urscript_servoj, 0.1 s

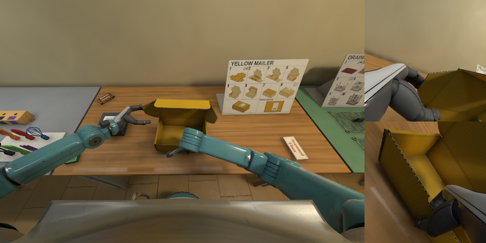R joints 37 15 -71 106 13 -96 60, 359 -28 16, -23 -15 -96, 96 15 -25, 0, tips 18 37 124, 17 48 122, 5 47 122. L joints 20 58 -45 110 55 -4 73, 468 159 153, 16 -92 -35, -99 -17 0, 51, tips 15 -14 124, 21 -80 125, 4 -81 125. Torso joints 347. Base. Head 0 55. Camera 125 0 593, 58 0 -82, 0 -100 0
servoj([0.6537, 0.2662, -1.2318, 1.8566, 0.2294, -1.6826, 1.0449]) # right
rq_move(255) # right
set_thumb([0.018, 0.037, 0.124]) # right
set_index([0.017, 0.048, 0.122]) # right
set_middle([0.005, 0.047, 0.122]) # right
servoj([0.3492, 1.0169, -0.7872, 1.9259, 0.9583, -0.0781, 1.2820]) # left
rq_move(119) # left
set_thumb([0.015, -0.014, 0.124]) # left
set_index([0.021, -0.080, 0.125]) # left
set_middle([0.004, -0.081, 0.125]) # left
set_torso([0.347])
set_base([0.000, 0.000, 0.0000])
set_head([-0.0012, 0.9560])

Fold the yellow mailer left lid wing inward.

servoj([0.6489, 0.2632, -1.2346, 1.8181, 0.2345, -1.6675, 1.0410]) # right
rq_move(254) # right
set_thumb([0.020, 0.067, 0.110]) # right
set_index([0.020, 0.037, 0.117]) # right
set_middle([0.005, 0.042, 0.120]) # right
servoj([0.1178, 0.8856, -0.5275, 1.9945, 0.9355, -0.2034, 1.1701]) # left
rq_move(123) # left
set_thumb([0.015, -0.015, 0.124]) # left
set_middle([0.004, -0.079, 0.125]) # left
set_base([0.000, 0.000, -0.0002])
